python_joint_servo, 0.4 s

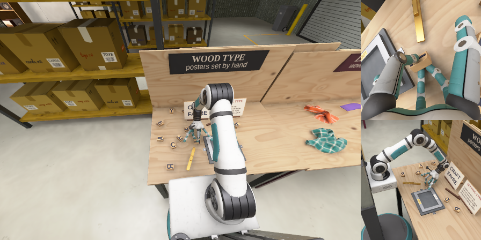R joints 2 54 90 2 74 1, 481 -3 30, -62 5 -78, 78 -6 -62, 25, tips 0 -21 148, 98 -31 141, 11 17 147, -11 17 147, -104 -33 137. Torso joints 743. Base. Camera 20 178 835, 64 -7 -77, -11 -99 0
arm.servo_j([0.027, 0.947, 1.575, 0.032, 1.292, 0.026])
arm.gripper.move(0.025)
arm.move_thumb(0.000, -0.021, 0.148)
arm.move_index(0.098, -0.031, 0.141)
arm.move_middle(0.011, 0.017, 0.147)
arm.move_ring(-0.011, 0.017, 0.147)
arm.move_little(-0.104, -0.033, 0.137)
torso.move(0.743)
base.move(0.000, 0.000, 0.000)

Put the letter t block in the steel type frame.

arm.gripper.move(0.035)
arm.move_thumb(0.000, -0.026, 0.148)
arm.move_index(0.106, -0.034, 0.136)
arm.move_middle(0.014, 0.021, 0.147)
arm.move_ring(-0.015, 0.021, 0.147)
arm.move_little(-0.109, -0.035, 0.133)
